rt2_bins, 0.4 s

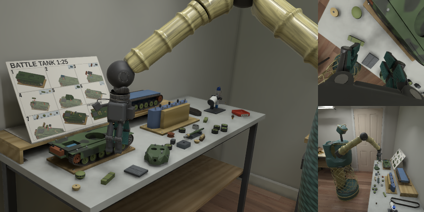R 755 14 104, 1 0 -100, 39 -92 1, 67. Camera 119 772 512, 52 -81 -26, -83 -55 7

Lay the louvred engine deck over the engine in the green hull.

0 96 103 106 127 127 73 102
